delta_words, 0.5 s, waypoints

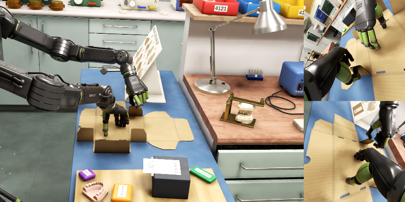R -103 761 1324, 0 100 0, 45 0 90, 78, tips 14 4 125, 21 97 125, 4 96 124, -13 98 122, -28 98 105. L -12 726 1443, 19 98 -4, -42 11 90, 12, tips 19 -30 103, 17 -70 108, 6 -43 74, -10 -40 66, -22 -39 60. Base. Camera 778, 3 43 90, 100 -8 0

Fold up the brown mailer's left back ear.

R left 4 down 21 near 7 tipaway 0 open 7t501494500m500502501r500500500l500500500 L right 4 down 46 near 44 tipaway 1 tipright 2 open 7t497508505i499500500m500500500r499500500l500500500 B500500500
